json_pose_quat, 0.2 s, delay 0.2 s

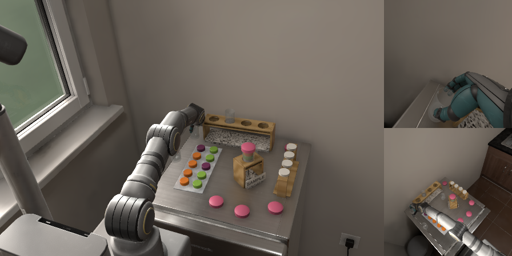R 744 130 55, 13 36 -92, 99 -11 10, 39, tips 13 12 105, 18 63 106, 4 63 106. Base. Camera -424 -435 906, 75 37 -55, 39 -92 -8
{"arm": {"position": [0.744, 0.130, 0.055], "rotation": [0.090, -0.723, -0.662, -0.176], "gripper": 0.039, "thumb": [0.013, 0.012, 0.105], "index": [0.018, 0.063, 0.106], "middle": [0.004, 0.063, 0.106]}, "base": [0.000, 0.000, 0.000]}

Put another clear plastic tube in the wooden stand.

{"arm": {"position": [0.746, 0.122, 0.135], "rotation": [0.092, -0.760, -0.612, -0.200], "gripper": 0.020, "thumb": [0.016, 0.048, 0.092], "index": [0.017, 0.041, 0.098], "middle": [0.004, 0.051, 0.101]}}
